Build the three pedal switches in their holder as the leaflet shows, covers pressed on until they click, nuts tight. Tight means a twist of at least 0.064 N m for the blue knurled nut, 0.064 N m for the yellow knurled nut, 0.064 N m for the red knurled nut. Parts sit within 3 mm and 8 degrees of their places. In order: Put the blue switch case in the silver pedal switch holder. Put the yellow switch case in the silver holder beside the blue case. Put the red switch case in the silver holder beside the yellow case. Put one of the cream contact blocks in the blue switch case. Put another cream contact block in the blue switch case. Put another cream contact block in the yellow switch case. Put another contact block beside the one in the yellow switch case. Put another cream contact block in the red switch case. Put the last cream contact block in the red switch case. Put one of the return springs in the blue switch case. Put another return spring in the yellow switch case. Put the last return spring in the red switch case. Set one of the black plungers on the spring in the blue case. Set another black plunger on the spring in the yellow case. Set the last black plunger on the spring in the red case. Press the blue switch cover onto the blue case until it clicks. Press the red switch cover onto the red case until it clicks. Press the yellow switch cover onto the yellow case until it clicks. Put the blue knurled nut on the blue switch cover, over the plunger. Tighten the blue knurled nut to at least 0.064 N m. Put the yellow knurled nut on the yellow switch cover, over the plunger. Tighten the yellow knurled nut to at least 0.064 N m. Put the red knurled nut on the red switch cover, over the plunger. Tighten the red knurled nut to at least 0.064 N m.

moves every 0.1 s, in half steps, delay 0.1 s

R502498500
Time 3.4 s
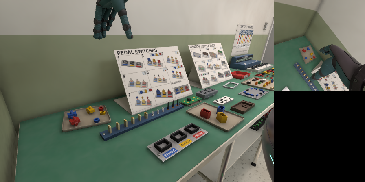C522 R485501356500600500416500554096t515488623i521606624m504606625r487607622l472604602e587430305

B500504500
B499515500
B498530500
B497544500
B497554499
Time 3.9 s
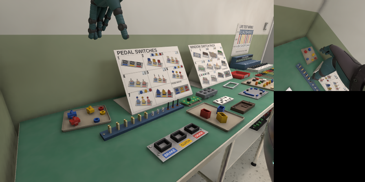C522 R481501350500600500416500554096t515488623i521606624m504606625r487607622l472604602e584430300

B497559499
B497560500
B496556500
B497549500
B498538500
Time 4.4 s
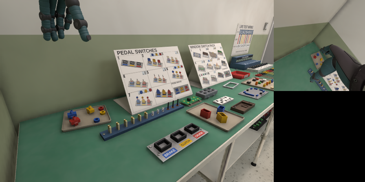C522 R465501322500600500416500554096t515488623i521606624m504606625r487607622l472604602e569430273

B499524500
hold
hold
hold
R502500498
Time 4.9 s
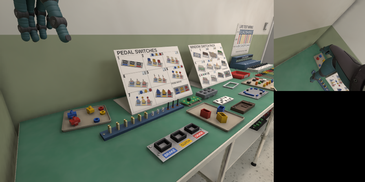C522 R462501316500600500416500554096t515488623i521606624m504606625r487607622l472604602e563430264

hold
hold
hold
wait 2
R502500500e498492500
Re496484502
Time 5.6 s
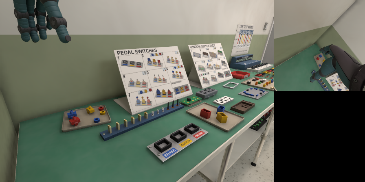C522 R462501315500600500416500554096t515488623i521606624m504606625r487607622l472604602e563430264

Re494474502
Re492468504
Re490462504
R504502500e486456507
Re484452507
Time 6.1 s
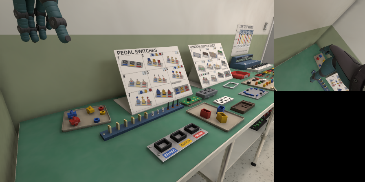C522 R462502315500600500416500554096t515488623i521606624m504606625r487607622l472604602e562424264

Re482450507
Re482452507
R502498500e482456509
Re484460509
Re486466507
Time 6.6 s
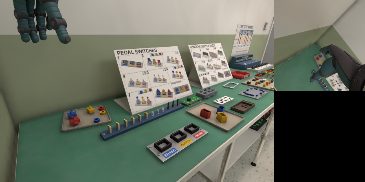C522 R462502315500600500416500554096t515488623i521606624m504606625r487607622l472604602e558414266

R504498500e488472504
R504498500e492480502
Re496488502
hold
hold
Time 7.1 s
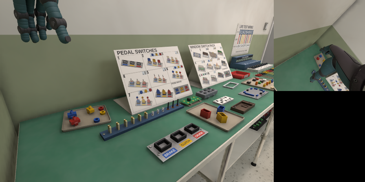C522 R462502315500600500416500554096t515488623i521606624m504606625r487607622l472604602e556409267

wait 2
R506500508502502500500
R513506526504504500500
R526516547506508500500
R539526573508512498500
R556534594510516498500e489504524
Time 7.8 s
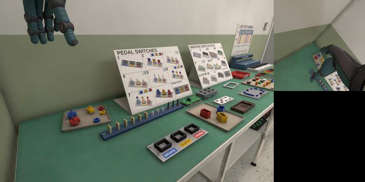C522 R464503320501600502418499557096t515488623i521606624m504606625r487607622l472604602e555409267

R570544609514518495500e489504532
R589550623516520495500e492506540
R605556628516520495500e492508544
R621562627514522495500e494510548
R635566621512520496500e498512554
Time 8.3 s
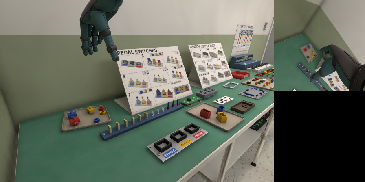C522 R481514345505599512426496567096t515488623i521606624m504606625r487607622l472604602e553410274

R646572606508518494500e504514558
R656574590506516496500e510514562
R657574570502514498500e516516561
R654574548498512500500e524516561
R647574528494510502500
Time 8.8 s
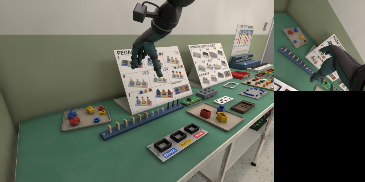C522 R513529366509598515435494576096t515488623i521606624m504606625r487607622l472604602e555413287

R636570509492510504500
R624564493488508506500e540516550
R609558480488506508500e542516542
R593550472486506509500e541514536
R577542469488506508500
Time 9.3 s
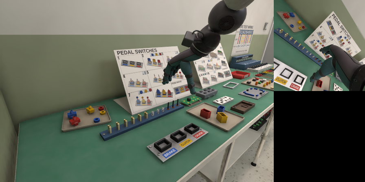C522 R540544367506600508440497580096t515488623i521606624m504606625r487607622l472604602e562416299

R559532470488504508500
R543524474490502508500
R529516481494502506500
R516510487
hold
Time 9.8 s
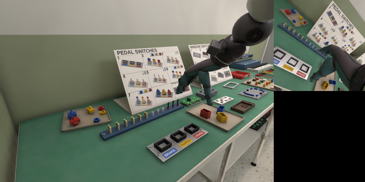C522 R550550361500600501442500582096t515488623i521606624m504606625r487607622l472604602e569419304

hold
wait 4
R502496498
hold
hold
hold
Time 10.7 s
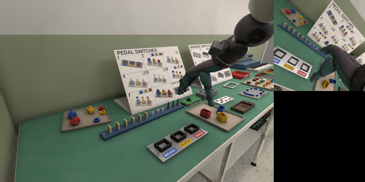C522 R551550361500600500442500582096t515488623i521606624m504606625r487607622l472604602e570419304

hold
Rr500499500
Ri501500500m501500500r500480501l501492504
Ri502500500m502500500r501448487l503463506
Rr502436457l507439486
Ri502500500r502456447l507444457
Rr502484459l505472452
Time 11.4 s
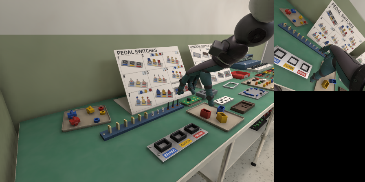C522 R551550361500600500442500582096t515488623i523605624m506606625r488556609l474567608e570419304

Rr501498485l501496470
Rr500500498l500501493
R504500500t500505501i500493501m500494500r500500497l500500498
R518504511498498500500t500512501i500485501m500488500
R539510524498494500500t500512501i500486501m500488500
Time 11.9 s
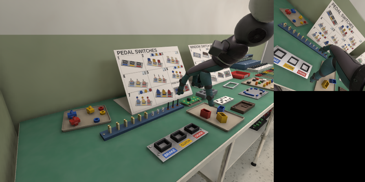C522 R551550361500600500442500582096t515489623i524604625m506605625r490540569l479539562e570419304

R568518543500490500500t500513500i500489500m500488500l500500499
R590524557500488502500t500512500i500489500m500488500
R607528566500486502500t500513500i500489500m500488500
R613530570500486500500t500513500i500489500m500488500
R615532572500484500500t500512500i500489500m500488500
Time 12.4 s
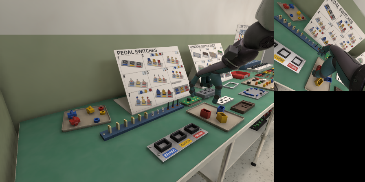C522 R565554370500600500437500578060t515509624i524583626m506585625r490540566l479539560e577424312

R613532570500484500500t500510500i500495500m500489500
R607532564500486500500t500502500i500495500m500495500e546564554
R594534556500488500500t500502500m501497500e544564548
R568536539500492500500i500497500e536556539
R541536524t500510498i499494498m500494498r500501498l500501498e525544529
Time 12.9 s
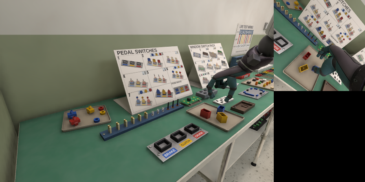C522 R588562385500600499429500570038t515520624i524572626m506572625r490540566l479539560e586438325

R518524509t500503499i500498499m500498499r500501500l501500500
Rt500500501i500501500m500501500
R500502500t500496501m500503501r500500501l500500501
Rt500498501
hold
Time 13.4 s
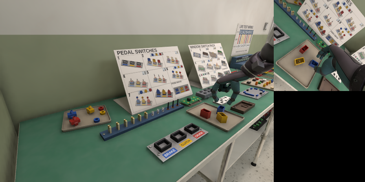C522 R594567388499600499427500569033t515523624i524570625m506571625r490540566l479539560e590443329

hold
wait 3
R500518498500498500500
R502536498
R502548498
R502544498
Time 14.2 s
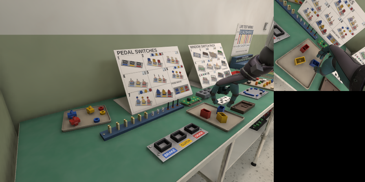C522 R594570388500600499427500568034t515522625i524571625m506571625r490540566l478539560e590445330

R500530498
hold
hold
R500498498
hold
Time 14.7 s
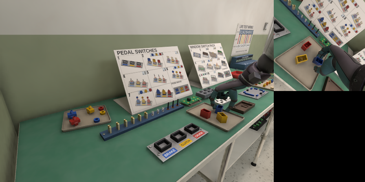C522 R594575388500600499427500568034t515522625i524571625m506571625r490540566l478539560e592450332

hold
Rt500506500i500495500m500495500
hold
Rt500506500i500495500
Rt500505500i500495500m500495500
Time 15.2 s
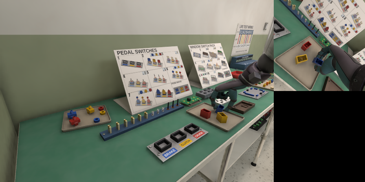C522 R594575388500600499427500568025t515527625i524567625m506567625r490540566l478539560e592450332

Rt500504500i500495500m500495500
Rt500500499i500495500m500495500
Rt500505498i500498499m500499499
Rt501515496i499495498m500496498r500500498l501500498
Rt502524493i498492497m499493496r500500497
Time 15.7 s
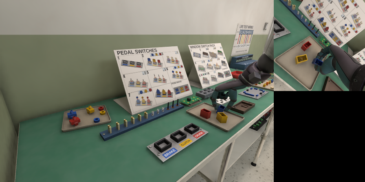C522 R594575388500600499427500568020t515529624i524563625m506564625r490540566l478539560e592450332

Rt502523493i498490497m499490496l501500497
R500486498i498488496m499488495r500500497
R498464498i499487496r500500497l501500498
R490444490502500500500l501500498
R473434477504502500500r500500497l500500498e482440461
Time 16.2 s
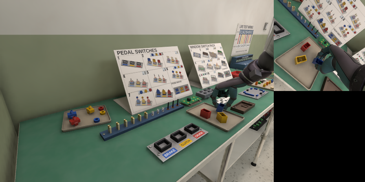C522 R593572388500600499427500568017t515532624i524564625m506565625r490540562l479539556e591448332

R448440458506504500500e480430453
R422454439508506500500r500500497l500500498e480430447
R401472424508508500500e482438449
R391488416510508500500r500501498l500501498e482450455
R386496412510508500500
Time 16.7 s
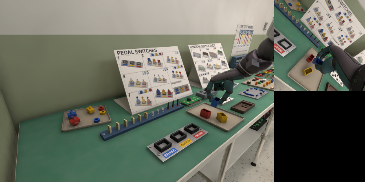C522 R579562378500600505430497571017t515532624i524564625m506564625r491540558l479540553e587434322

R386500410510508500500
R386500410510508500500r499501499l500501499
R386500410510510500500
R388500412510510500500
R390500412512510498500r500501499l500501499
